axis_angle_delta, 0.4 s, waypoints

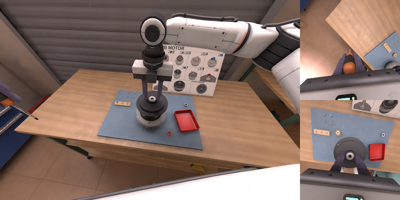R 441 -63 178, 0 0 -100, -27 -96 0, 43. L 410 401 271, 0 0 -100, 64 -77 0, 29. Base. Head -8 49. Camera 147 -11 510, 65 -9 -75, -14 -99 0

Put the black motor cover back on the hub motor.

right position: -0.5 0.5 -2.3; rotation: 0.75 0.66 0.06 0.4; gripper: 3.3
left position: 0.0 0.0 0.0; gripper: 0.0
base: 0.0 0.0 0.0
